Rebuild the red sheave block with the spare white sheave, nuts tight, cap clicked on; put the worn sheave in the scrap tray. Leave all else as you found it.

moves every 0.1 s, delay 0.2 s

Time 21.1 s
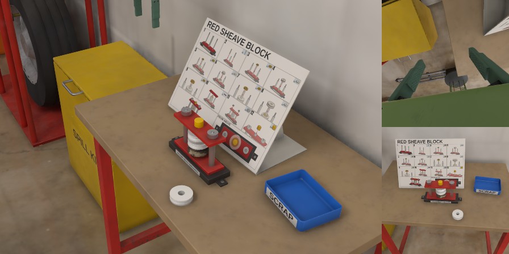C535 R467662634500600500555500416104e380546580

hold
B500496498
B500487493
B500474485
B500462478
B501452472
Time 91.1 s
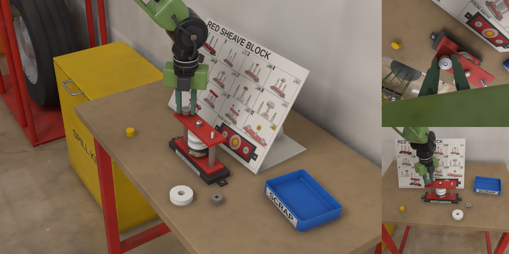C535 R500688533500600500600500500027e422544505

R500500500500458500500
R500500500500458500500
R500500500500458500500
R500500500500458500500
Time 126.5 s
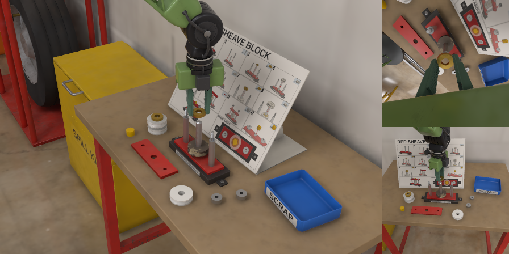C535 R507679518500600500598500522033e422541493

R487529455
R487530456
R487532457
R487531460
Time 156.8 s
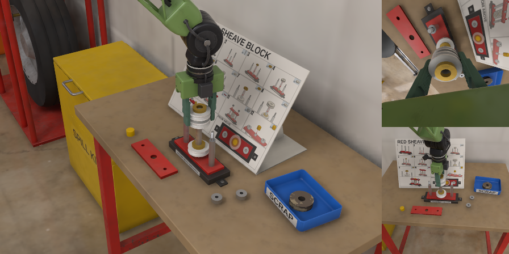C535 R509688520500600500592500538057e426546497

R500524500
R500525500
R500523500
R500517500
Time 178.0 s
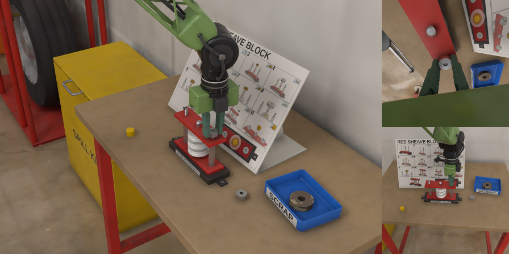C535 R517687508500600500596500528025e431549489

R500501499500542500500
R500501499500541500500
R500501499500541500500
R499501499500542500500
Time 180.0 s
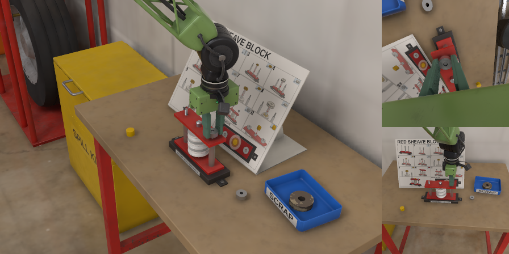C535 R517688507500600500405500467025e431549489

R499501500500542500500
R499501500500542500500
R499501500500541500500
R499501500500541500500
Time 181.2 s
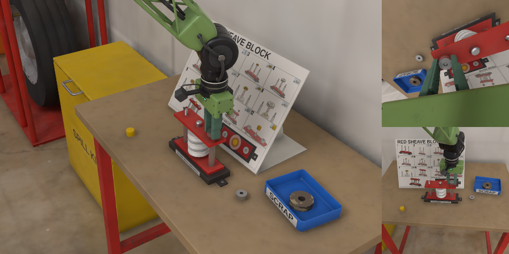C535 R517688507500600500457500590025e431549489

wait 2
R500500500500484500510
R499500500500468500500
R499501500500462500500
R500500500500461500500
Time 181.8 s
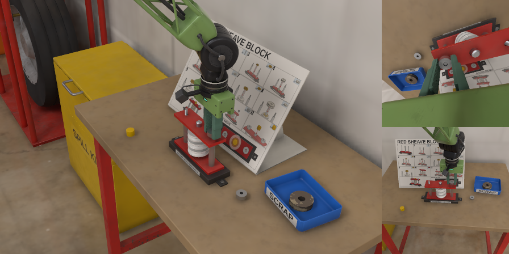C535 R516688507500600500433500574035e431549489

R501500500500459500500
R500500500500458500500
R500500500500459500500
R500500500500459500500
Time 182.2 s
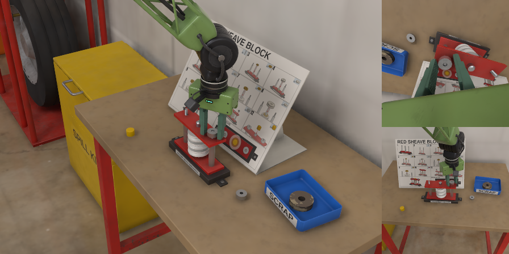C535 R517688507500600500404500529035e431549489

R500500500500458500500
R500500500500458500500
R500500500500459500500
R500500500500459500500
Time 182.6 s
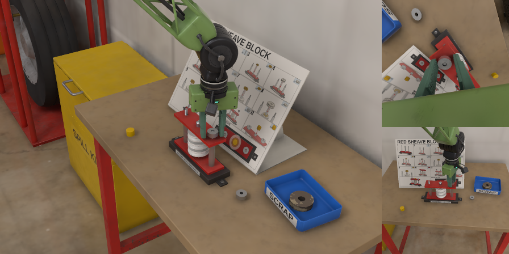C535 R517688507500600500405500469035e431549489

R500500500500459500500
R500500500500459500500
R500500500500458500500
R500500500500458500500
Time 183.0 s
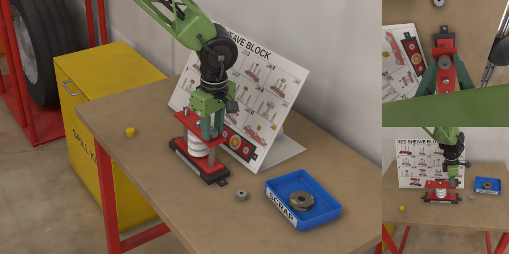C535 R517688507500600500447500415035e431549489

R500500500500459500500
R500500500500459500500
R500500500500458500500
R500500500500458500500
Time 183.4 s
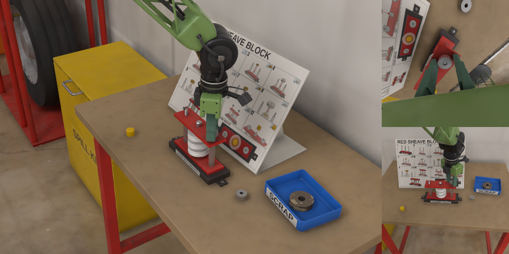C535 R517688507500600500506500400035e431549489

R500500500500459500500
R500500500499459500500
R500500500499459500500
R500500500500458500500
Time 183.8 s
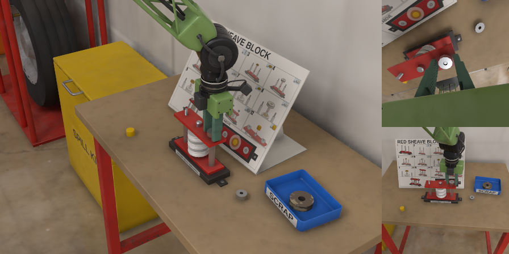C535 R517688507500600500563500422035e431549489

R500500500500458500500
R500500500500459500500
R500500500500459500500
R501500500500459500500
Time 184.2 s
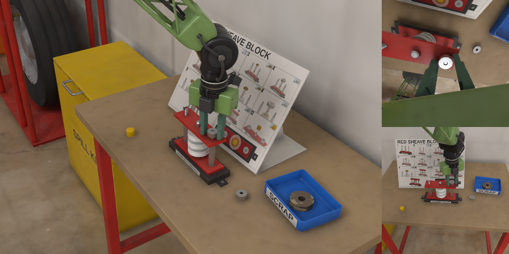C535 R517688507500600500596500473035e431549489

R500500500500458500500
R500500500500458500500
R500500500500459500500
R500500500500459500500
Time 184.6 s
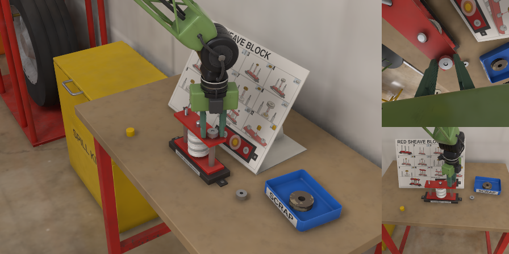C535 R517688507500600500594500534035e431549489

R500500500500458500500
R500499500500458500500
R500500500500459500500
R500500500500459500500
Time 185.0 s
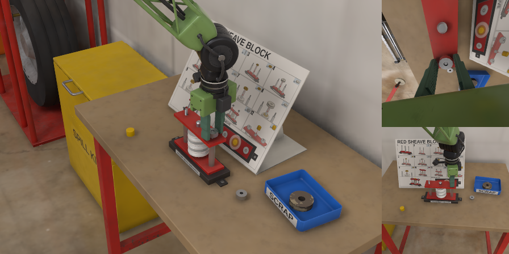C535 R517688507500600500563500578035e431549489

R500500500500459500500
R500500500500465500465
hold
R500500500500503500500
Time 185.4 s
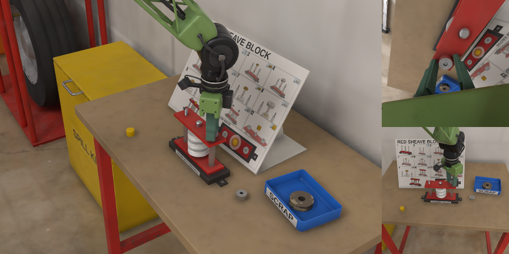C535 R517688507500600500510500599035e431549489

R500500500500523500500
R500500500500536500500
R500500500500540500500
R500500500500541500500
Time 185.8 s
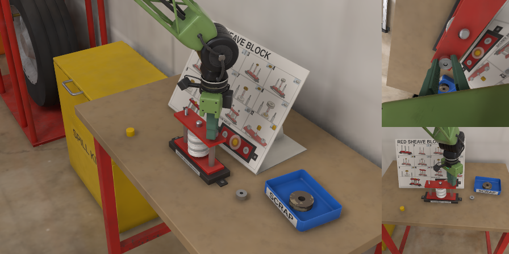C535 R517688507500600500535500593025e431549489

R500500499500541500500
R500500499500541500500
R500500499500541500500
R500500499500541500500
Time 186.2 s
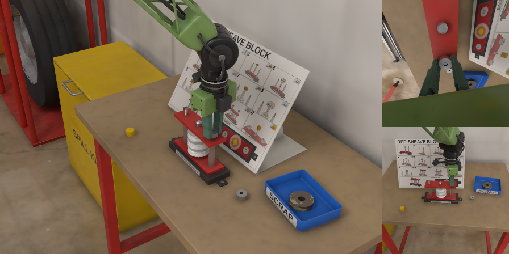C535 R517688508500600500587500550025e431549489

R500500499500541500500
R499500499500541500500
R499500499500540500500
R499500499500540500500
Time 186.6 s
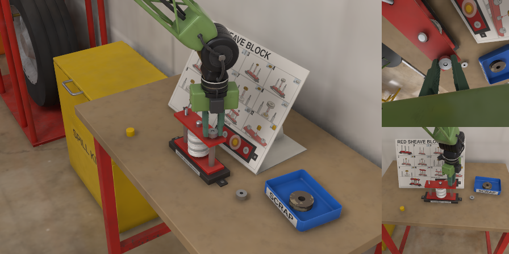C535 R517688508500600500600500499025e431549489

R499500499500541500500
R499500499500541500500
R499500499500541500500
R499500499500541500500
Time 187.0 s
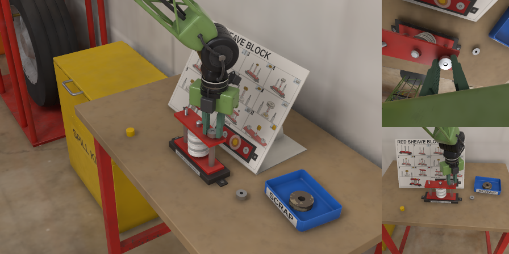C535 R517688508500600500577500436025e431549489

R499500499500541500500
R498500499500541500500
R498500499500541500500
R498500499500541500500
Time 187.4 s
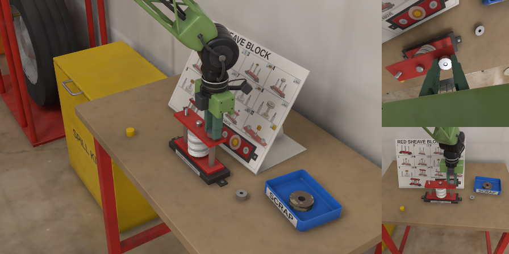C535 R517688507500600500534500406025e431549489

R498500499500541501500
R498500500500540501500
R498500500500540500500
R498500500500541500500
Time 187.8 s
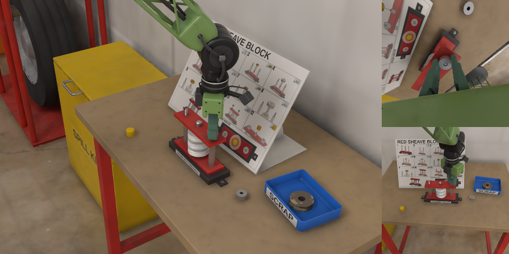C535 R517688507500600500475500403025e431549489

R498500500500541501500
R498500500500541501500
R499500500500541500500
R499500500500541500500
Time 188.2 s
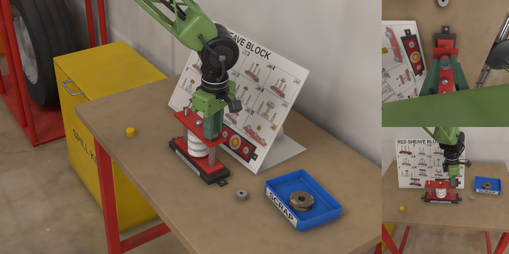C535 R517688507500600500424500435025e431549489

R499500501500541500500
R499500501500541500500
R499500501500540500500
R499500501500540500500
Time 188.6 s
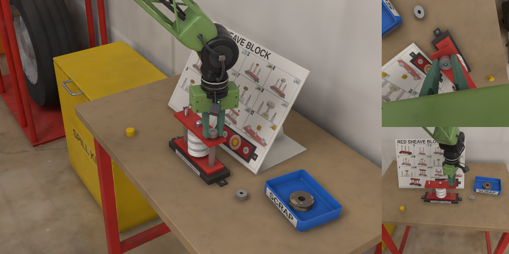C535 R517688507500600500400500491025e431549489

R499500501500541500500
R499500501500541500500
R500500501500541500500
R500500501500541500500
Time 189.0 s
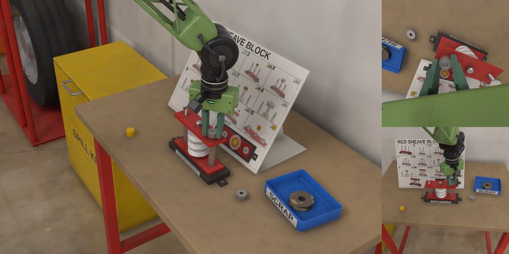C535 R517688507500600500417500555025e431549489

R500500501500541500500
R500500501500533500500
R500500500500517500500
hold
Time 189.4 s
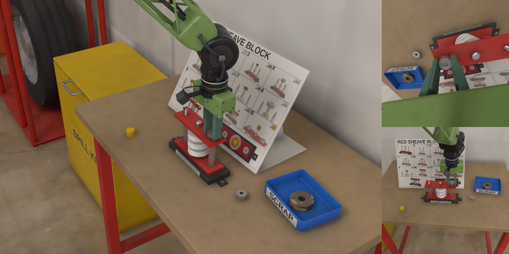C535 R517688507500600500455500589025e431550489

hold
R500500501500483500510
R500500501500466500500
R500500500500459500500
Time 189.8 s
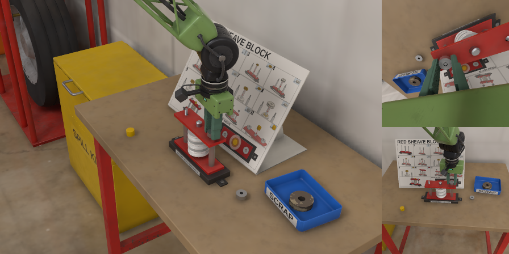C535 R517688507500600500442500582035e431550489

R500500499500458500500
R500500500500458500500
R500500500500458500500
R500500500500459500500
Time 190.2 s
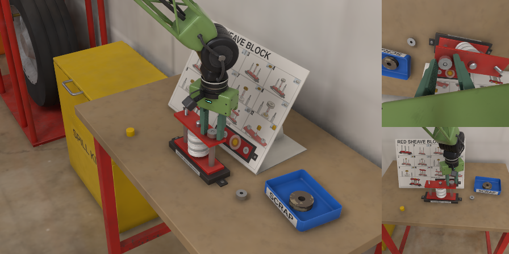C535 R517688507500600500408500540035e431549489

R500500500501459500500
R500500500500459500500
R500500500500458500500
R500500500500458500500
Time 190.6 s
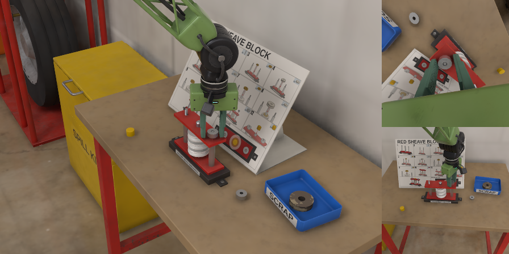C535 R517688507500600500402500480035e431549489

R500500500500459500500
R500500500500459500500
R500500500500458500500
R500500500500458500500
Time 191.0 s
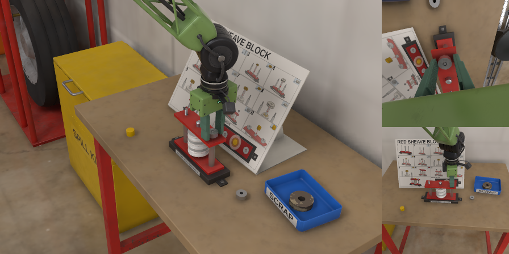C535 R517688507500600500432500427035e431549489

R500500500500459500500
R500500500500459500500
R500500500500459500500
R500500500500459500500
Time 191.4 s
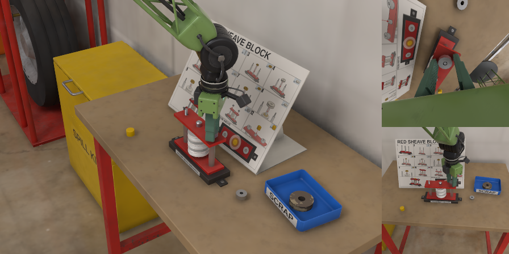C535 R517688507500600500487500401035e431549489

R500500500500458500500
R500500500500458500500
R500500500500459500500
R500500500500459500500
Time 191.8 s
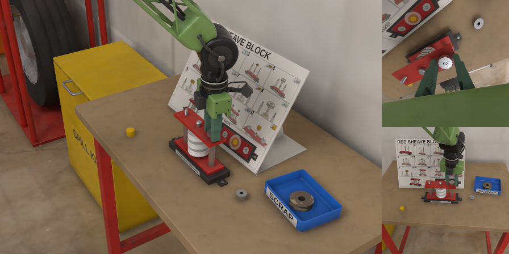C535 R517688507500600500554500416035e431549489

R500500500500458500500
R500500500500458500500
R500500500500459500500
R500500500500459500500
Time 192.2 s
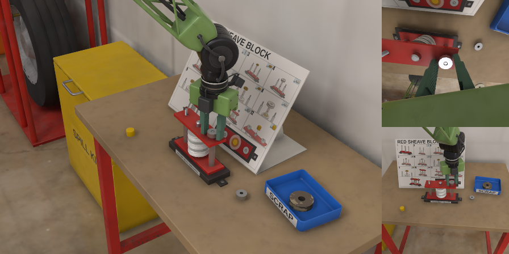C535 R517688507500600500593500463035e431549489

R500500500500459500500
R500500500500458500500
R500500500500458499500
R500500500500459499500
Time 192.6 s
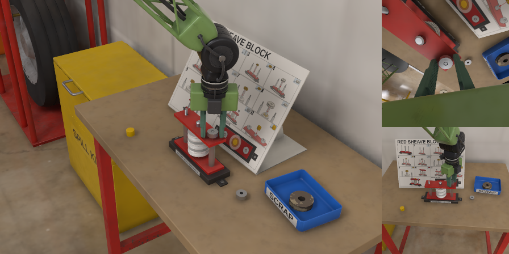C535 R517688507499600500599500516035e431550489

R500500500500459500500
R500500500500458500500
R500500500500458500500
R500500500500459500500
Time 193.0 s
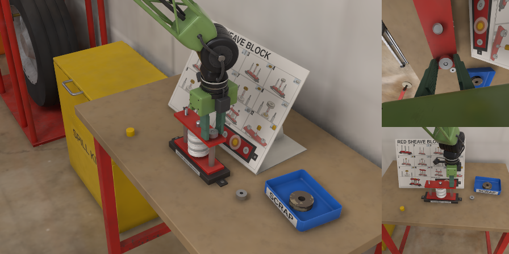C535 R517688507500600500566500576035e431549489

R500500500500459500500
R500500500500459500500
R500500500500469500465
R500501500500488500500
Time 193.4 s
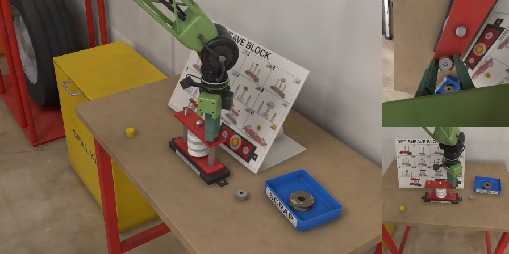C535 R517688507500600500512500599035e431549489

R500500500500510500500
R500499500500528500500
R500499500500538500500
R500499500500541500500
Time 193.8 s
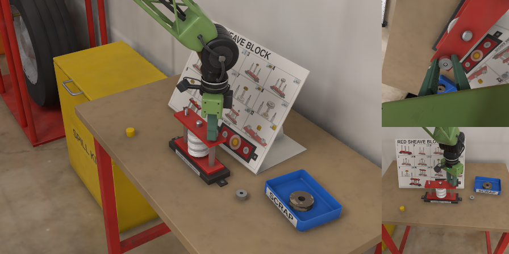C535 R517688507500600500525500597027e431550489

R500499500500541500500
R500499499500541500500
R500499499500541500500
R500499499500541500500
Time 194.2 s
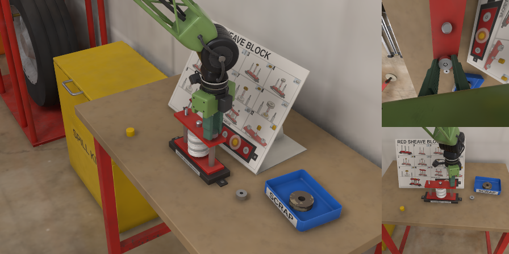C535 R517688508500600500576500565027e431550489

R500499500500541500500
R499499499500541500500
R499499499500541500500
R499499499500541500500
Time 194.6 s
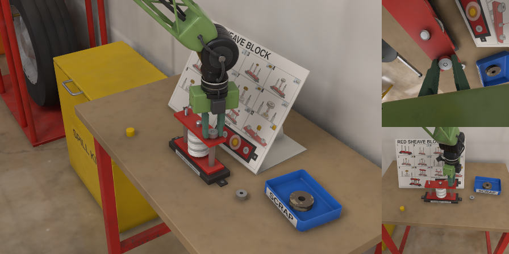C535 R517688508500600500600500502027e431550489

R499499499500540500500
R499499499500540500500
R499499499500541500500
R499499499500541501500
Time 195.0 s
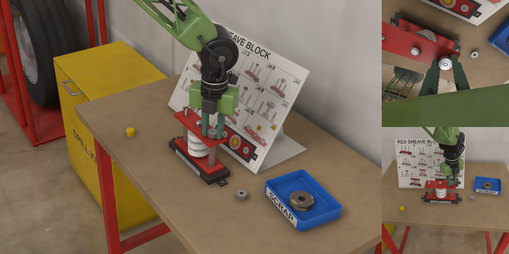C535 R517688508500600500588500452027e431550489

R499499499500541501500
R499499499500541500500
R499499499500541500500
R498499499500541501500
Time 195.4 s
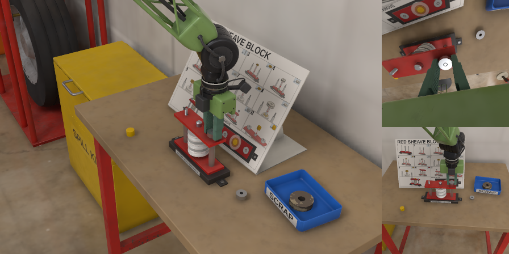C535 R517688507500600500544500410027e431550489

R498499500500541501500
R499499500500541501500
R499499500500541500500
R500499500500540500500
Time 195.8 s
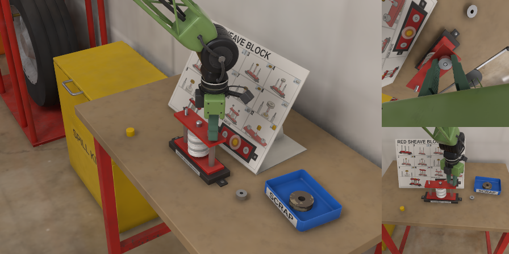C535 R517688507500600500477500403025e431550489

R499499500500540500500
R500499500500541500500
R499499500500541500500
R499499500500541500500
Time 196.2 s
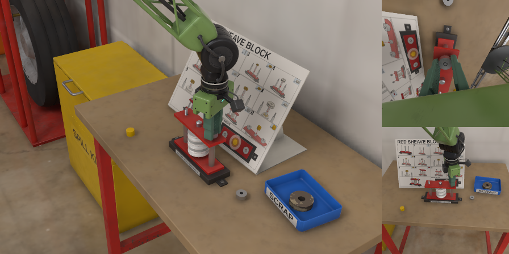C535 R517688507500600500426500433025e431550489

R499499500500541500500
R499499499500541500500
R499499499500541500500
R499499500500541500500
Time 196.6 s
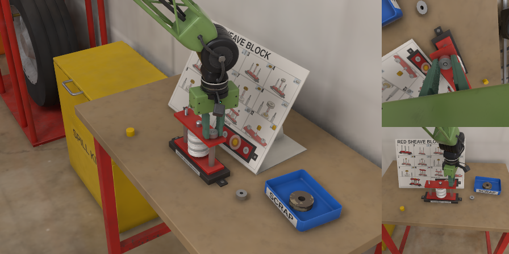C535 R517688507500600500401500487025e431550489

R499499500500541500500
R499499500500540500500
R499499499500540500500
R499499499500541500500
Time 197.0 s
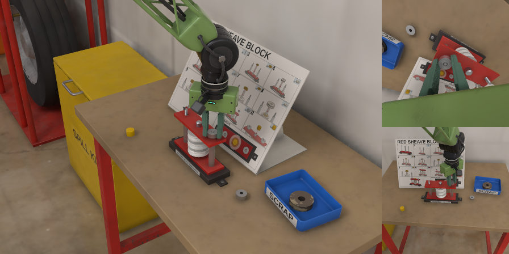C535 R517688507500600500408500539025e431550489

R499499500500541500500
R499499500500540500500
R499499500500529500500
R499499500500513500500
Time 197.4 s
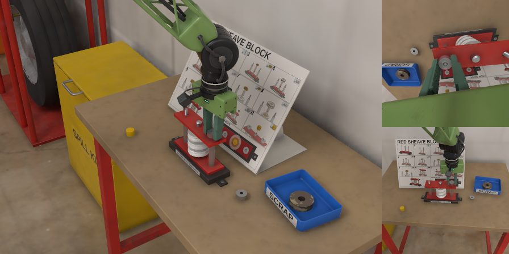C535 R517688507500600500446500584025e431550489

hold
hold
R499499500500482500510
R499499500500465500500
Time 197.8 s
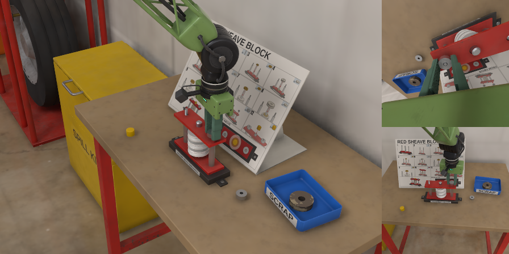C535 R517688507500600500457500590025e431550489

R499499500500458500500
R500500500500458500500
R500500500500458500500
R500500500500458500500
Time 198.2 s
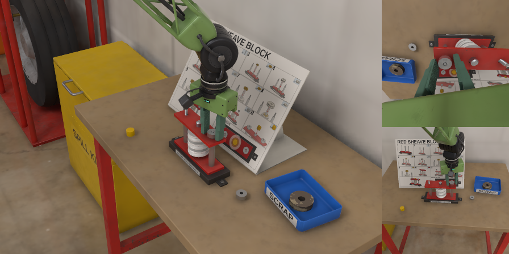C535 R517688507500600500412500547035e431549489

R500500500500459500500
R500500500500459501500
R500500500500458500500
R500500500500458500500
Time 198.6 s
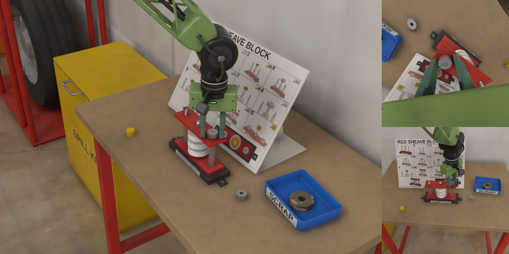C535 R517688507500600500400500495035e431550489

R500500500500459500500
R500500500500459500500
R500500499500459500500
R500500500500458500500
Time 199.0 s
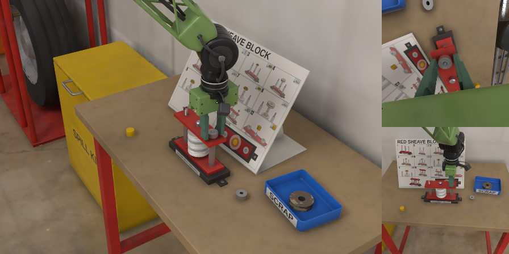C535 R517688507500600500422500438035e431550489

R500500500500458500500
R500500500500459500500
R500500500500459500500
R500500500500459500500
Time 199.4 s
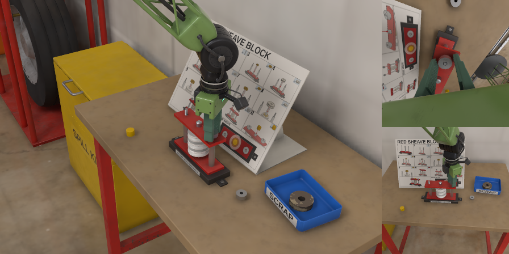C535 R517688507500600500472500404035e431549489

R500500500500458500500
R500500500500458500500
R500500500500459500500
R500500500500459500500
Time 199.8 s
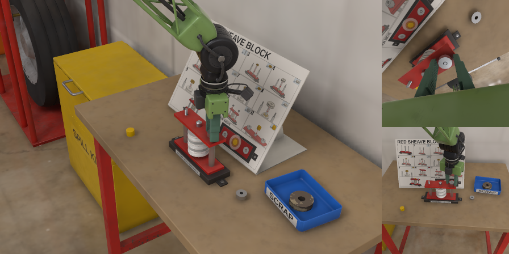C535 R517688507500600500533500406035e431550489

R500500500500459500500
R500500500500458500500
R500500500500458500500
R500500500500459500500
